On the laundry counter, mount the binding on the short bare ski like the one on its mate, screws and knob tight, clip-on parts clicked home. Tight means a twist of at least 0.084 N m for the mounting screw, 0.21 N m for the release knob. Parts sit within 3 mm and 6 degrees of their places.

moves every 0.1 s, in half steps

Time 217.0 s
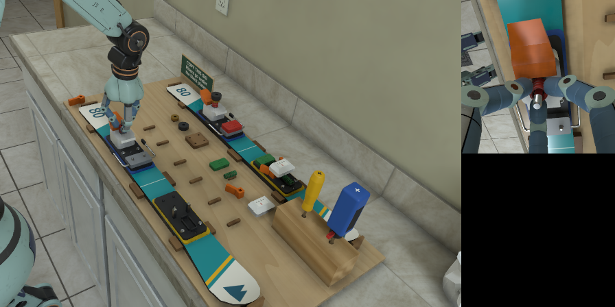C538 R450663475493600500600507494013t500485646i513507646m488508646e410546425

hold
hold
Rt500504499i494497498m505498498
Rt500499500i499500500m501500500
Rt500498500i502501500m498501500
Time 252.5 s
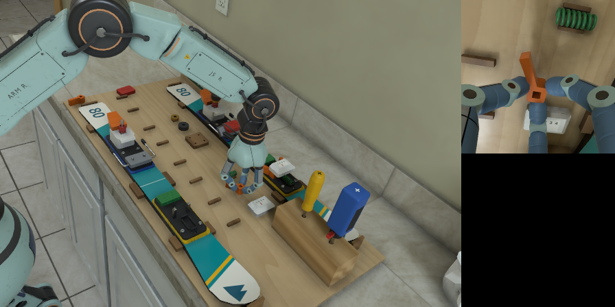C538 R529673441500600500596500528017t500483646i514509646m487507645e454572423

R500488500
hold
hold
R493480496
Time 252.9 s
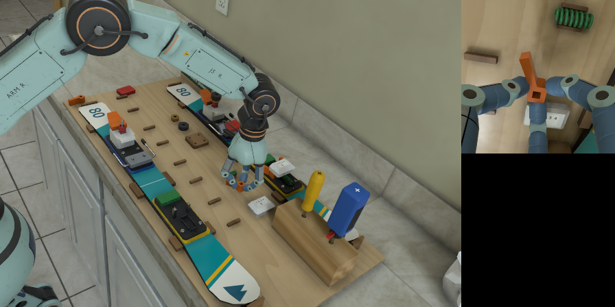C538 R529672441500600500596500528017t500483646i514509646m487507645e453571423

R482456487i491493495m507495497
R459444470
R437444453501500501500
R424454443500498503500
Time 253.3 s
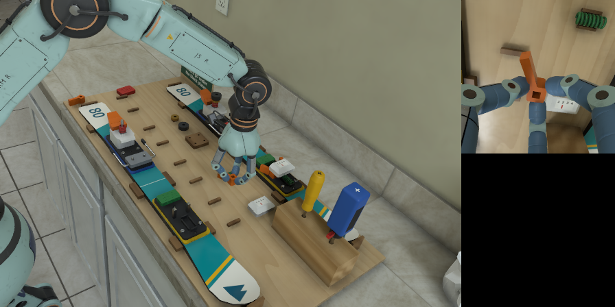C538 R521661434500600500596500528017t500483646i514508646m487507646e444562419

R418468437500498503500
R414480436
R414490436501498504500
R415506437
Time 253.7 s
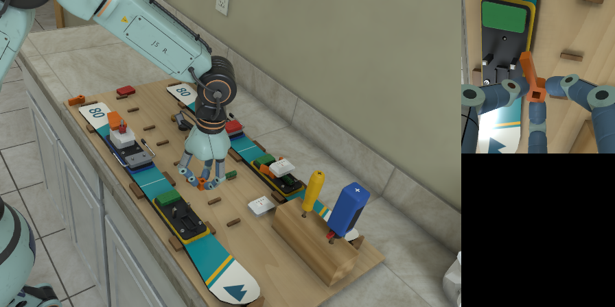C538 R502656421499600501595500530017t500483646i514508646m487507646e428551413

R427520443
R451532462
R477536483
R493524496
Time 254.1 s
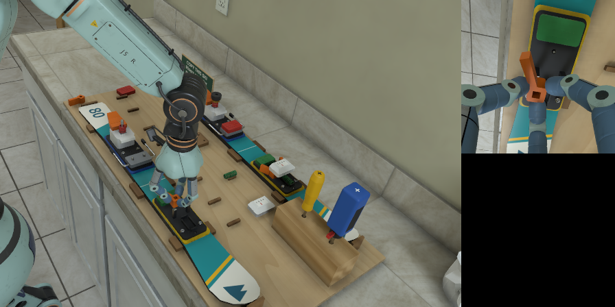C538 R491662412498600501595501530017t500483646i514508646m487507646e423548411

R500508500
hold
R500500500
R500502500i491492495m508496496
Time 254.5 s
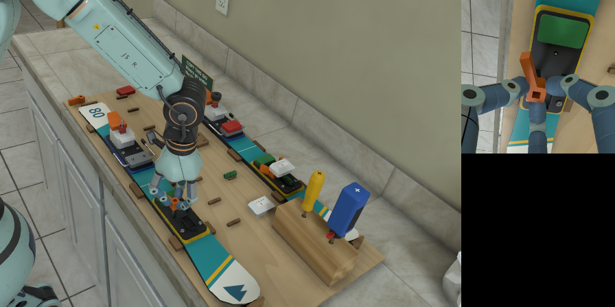C538 R491663412498600501595502530017t500483646i514508646m487507646e424548411

R500504500497498500500
R500508500496496499500
R500510500497498497500
R501510499
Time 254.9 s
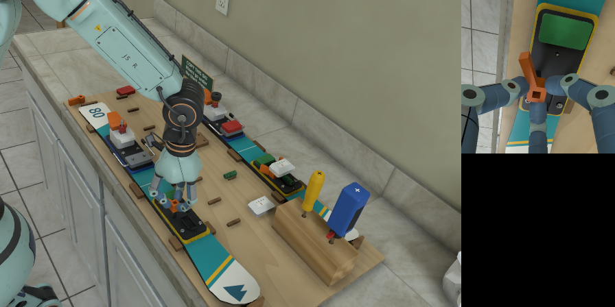C538 R491665412499600499595501532017t500483646i515508646m487507646e424548411

R501514499
R500520500
R500522500
R500522500
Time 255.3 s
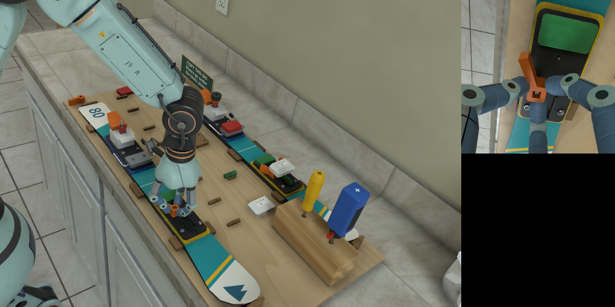C538 R491669412499600499595501531017t500483646i515508646m487507646e426549412

R500522500
R500520500
R500512500
hold
hold
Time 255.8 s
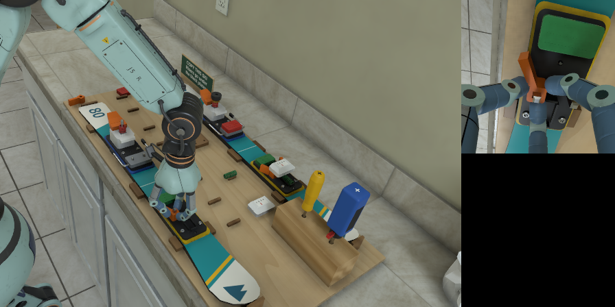C538 R491672412499600499595501532017t500483646i515508646m487507645e429551412

Rt500504499i495496498m503498499
Rt500499500i499500500m501500500
R500496500t500498500i501501500m499501500
R500480500
R500468500
R500464500
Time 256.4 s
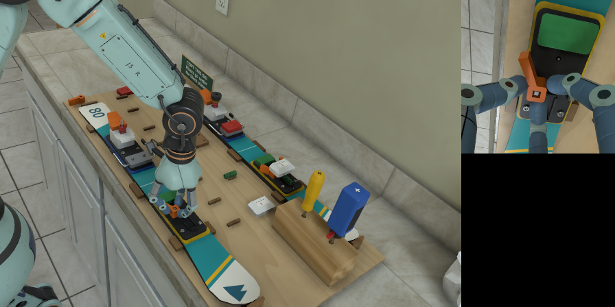C538 R491668412499600499595501532020t500480646i516509646m486508646e426549412

R500474500
R500488500
hold
hold
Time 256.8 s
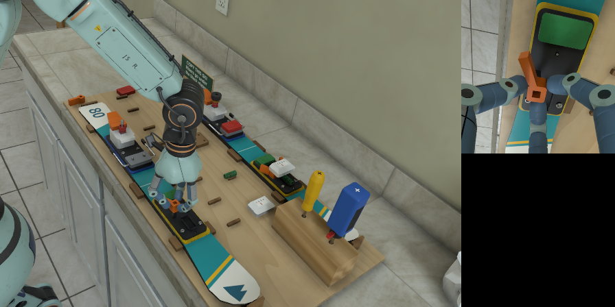C538 R491665412499600499595501531020t500480646i516509646m486508646e424548411

Rt500497501i503501501m497502501
Rt500483505i516509505m484509505
Rt500463506i535520506m463521507
Rt500447500i547528500m451528501
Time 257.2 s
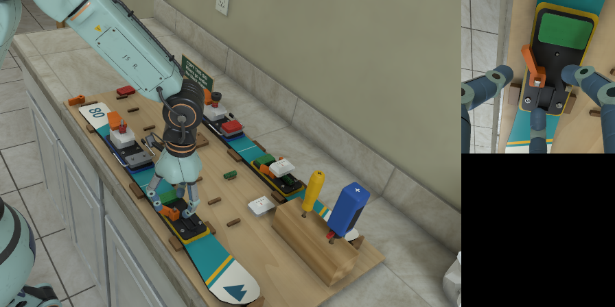C538 R491665412499600499595501531072t500455652i538521653m463521653e424548411

Rt500458496i540524495m457525495
Rt500472495m474515494
Rt500488497
hold
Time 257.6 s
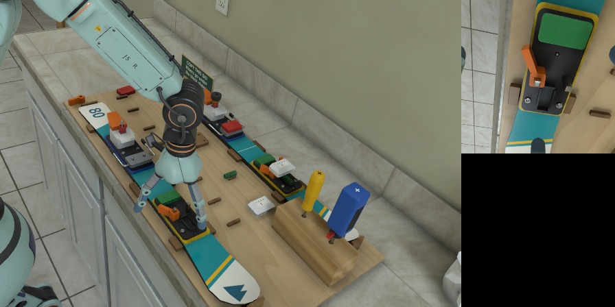C538 R491665412499600499595501531142t500418647i570540647m429541647e424548411

hold
hold
R503492503500498500500t500513500i489494500m511494500
R506482509t500513500
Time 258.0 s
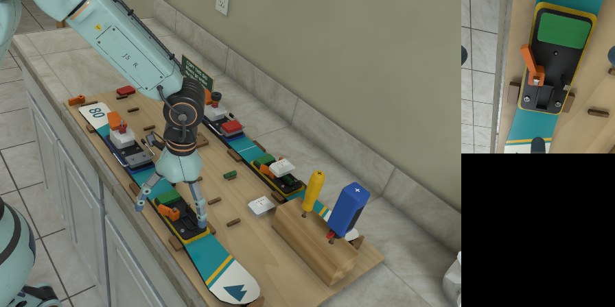C538 R492664412499600499595501532134t500425647i565537647m435538648e424548411

R513478521500496500500t500511500i490494500
R521480533500494500500t500506500i491495500m508496499
R528486543500494500500t500506500i490494500m508495500
R534492551500492500500i490494500m509495500
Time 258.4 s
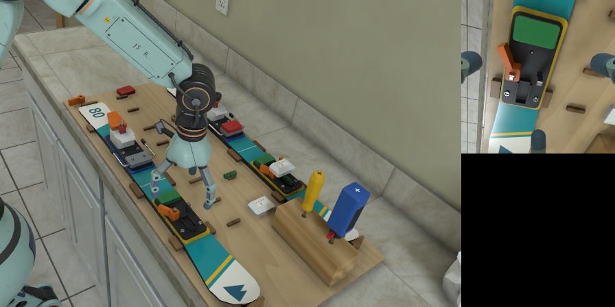C538 R497660420499600499593501536110t500435647i553530647m445532647e425549413

R535496552500490500500t500506499i491494499m509494499
R535498552500490500500t500507500i490494500m509495500
R535500552501488499500t500508500i490494500m510494500
R537502554501488499500t500508500i489494496m510494499
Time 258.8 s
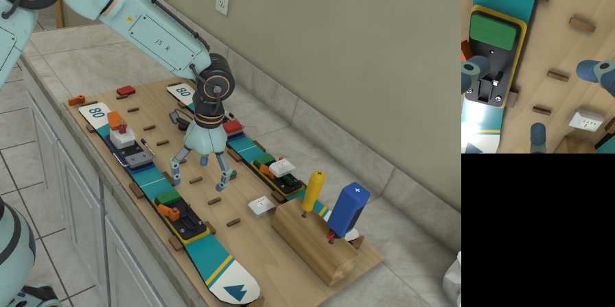C538 R505659432500600499590501544087t500443647i541523647m456525647e431553417

R537502554503488500500t500508500i489494492m510494496
R535502552503488500500t500508500i489494488m510494492
R535504552501488499500t500508500i490494490m512493487
R535510552501490499500t500511494i491495493m510494489
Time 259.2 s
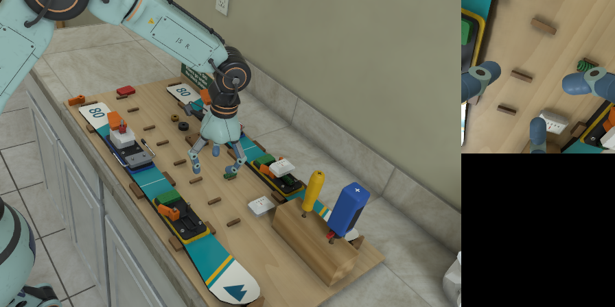C538 R512660444500600500586501552059t500453647i527516634m471517637e438558422

R534516551500490500500t500512491i491495497m509495494
R534520548500490500500t500512488i494497499m509495498
R531528545501492499500t500513491i495497500m505497500
R525534537501492499500i497498500m505497500
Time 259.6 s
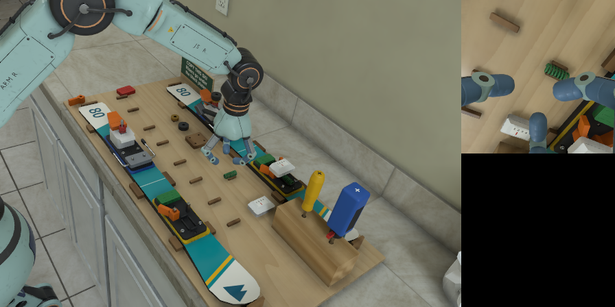C538 R519665454499600500582501557036t500470634i520512633m479512633e445565427

R515538524t500507498
R507536513501496499500t500505499
R504528504t500505500
R500520500t500504500
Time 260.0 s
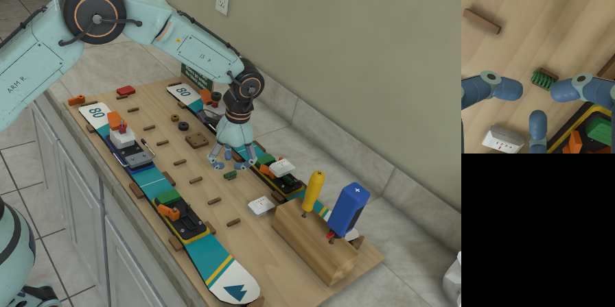C538 R521672456500600500580500560028t500477633i519511633m481511633e449570430

R500512500t500504498i497498498m503498498
Rt500500499i499500500m501500500
Rt500501500
Ri501501501m499501501
hold
R501510499
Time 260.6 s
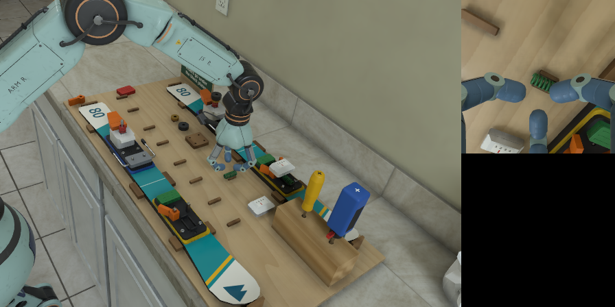C538 R521673456500600500580500559025t500479633i518510632m482511633e450570430

R501520499
R501528499
R501530499
R500526500
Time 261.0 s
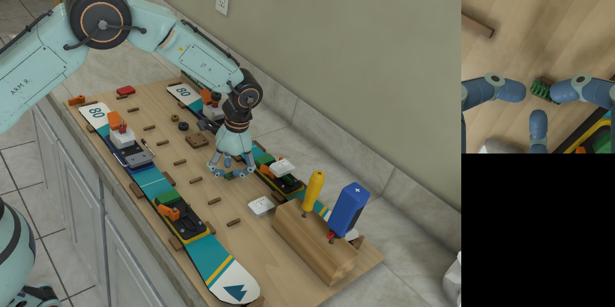C538 R521679456500600500580500559026t500479633i518511633m482511633e452572430

R500520500
R500514500
R500508500
R500504500
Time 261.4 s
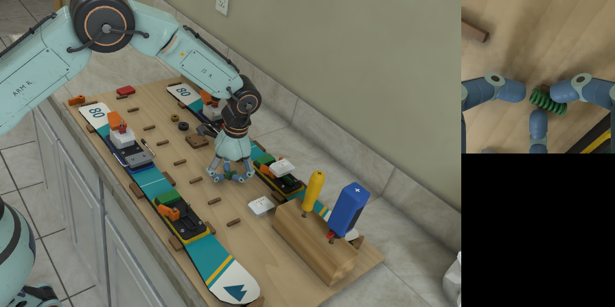C538 R521682456500600500580500559026t500479633i518511633m482511633e453574431

Rt500505500i496497500m504497500
hold
Rt500505500m501499500
Rt500504500i496498500
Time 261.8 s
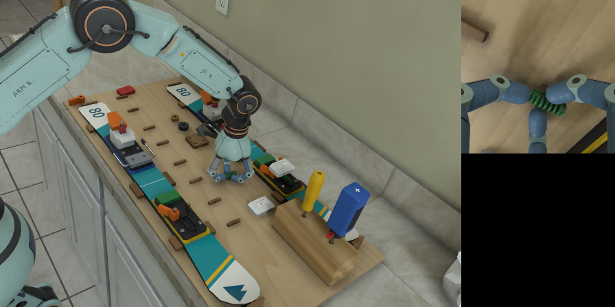C538 R522682456500600500580500559019t500484633i515508633m483509634e453574431

Rt500500499i498499499m504499498
Rt500501498i496498497m507497496
R500500500t500500499i498499498m506497497
R500496500m505498497
